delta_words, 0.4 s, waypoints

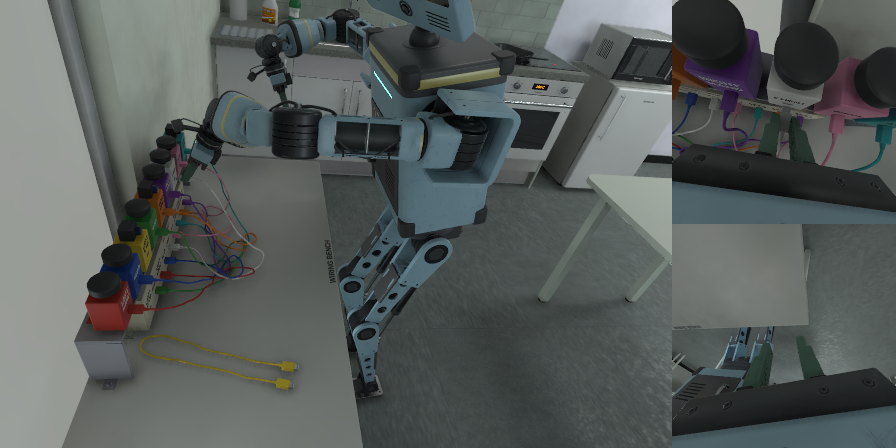R -96 592 1368, 37 90 -22, -11 28 96, 34. L -326 634 954, -50 86 -6, -11 0 99, 15. Base. Camera 798, 8 62 78, 99 -13 0

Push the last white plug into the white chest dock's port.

L left 18 near 3 tipleft 1 close 15 B500500500
